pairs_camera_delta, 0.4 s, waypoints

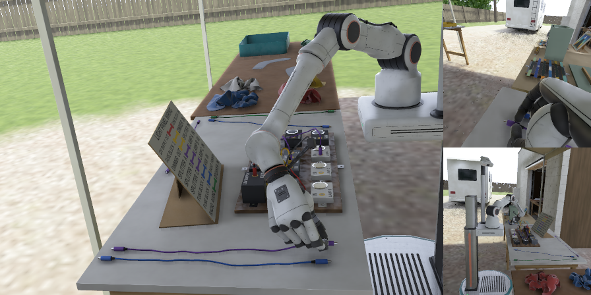R 253 237 1151, 58 78 21, -16 37 -91, 0, tips 24 53 155, 26 80 157, 9 63 89, -14 60 80, -31 60 72. Base. Camera 687, -11 -93 -36

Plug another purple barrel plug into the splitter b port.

position x=-4 y=-9 z=-2 rotation rx=+0.1 ry=-0.1 rz=-0.1 thumb thumb_x=+1 thumb_y=+5 thumb_z=-3 index index_x=+1 index_y=-4 index_z=-2 middle middle_x=+0 middle_y=+1 middle_z=+0 ring ring_x=-1 ring_y=+1 ring_z=+0 little little_x=+1 little_y=+0 little_z=+0 | base forward=+0 left=+0 turn_left=+0.0
